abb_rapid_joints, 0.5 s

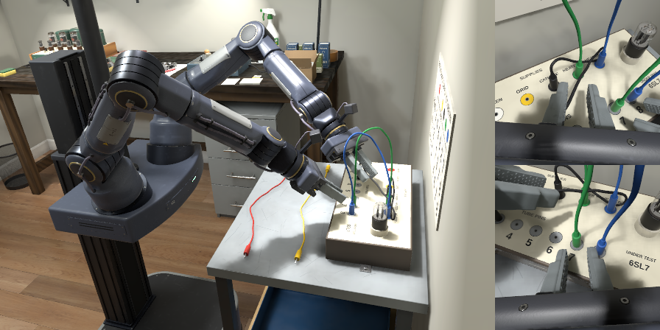R joints 4 44 17 97 64 -14 81, 646 -87 938, 71 27 -65, 40 -91 6, 22. L joints 1 57 26 76 108 -12 29, 708 -17 961, 67 -46 -59, -57 -82 0, 22. Torso joints 505. Base. Camera 763 -962 1492, -32 82 -47, 94 32 -9
T_ROB_R: MoveAbsJ [3.9,44.0,17.1,97.2,64.3,-14.1,81.1], vmax, fine, tool0;
T_ROB_R: g_MoveTo 22.1;
T_ROB_L: MoveAbsJ [1.3,57.1,25.9,76.3,108.2,-11.9,28.5], vmax, fine, tool0;
T_ROB_L: g_MoveTo 22.0;
Set_torso [505.1];
Set_base [0.0,0.0,0.0];

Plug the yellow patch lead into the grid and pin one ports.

T_ROB_R: MoveAbsJ [1.4,39.0,14.8,95.9,110.2,-15.4,31.8], vmax, fine, tool0;
T_ROB_L: MoveAbsJ [8.3,50.7,36.1,82.1,115.1,-22.3,16.2], vmax, fine, tool0;
